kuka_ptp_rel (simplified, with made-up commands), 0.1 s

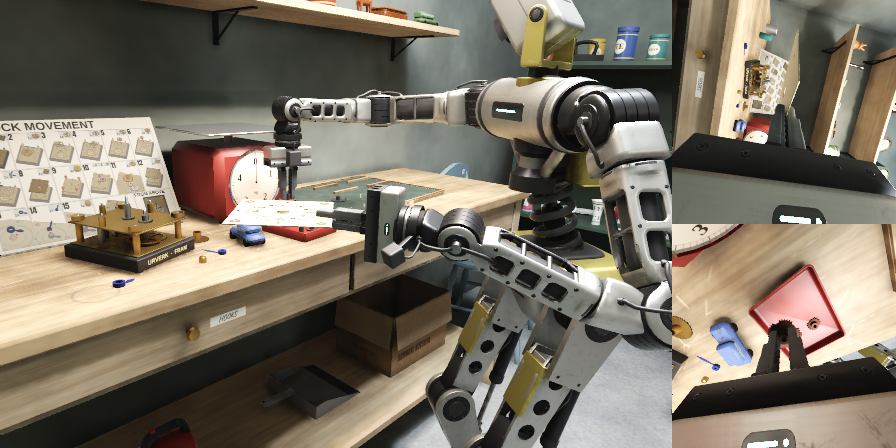R joints 81 51 -81 81 -96 91 99, 511 -312 98, 0 0 -100, -93 -37 0, 13. L joints -4 32 -7 125 49 -23 76, 486 171 168, 86 -50 0, 0 0 100, 1. Torso joints 437. Base. Camera 598 914 370, -17 -95 -27, -99 16 3

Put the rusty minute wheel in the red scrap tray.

R: PTP_REL {A1 -0.46, A2 0.52, A3 -0.07, A4 0.53, A5 -0.13, A6 -0.45, A7 0.01}
R: GRIP(0.2)
L: GRIP(0.0)
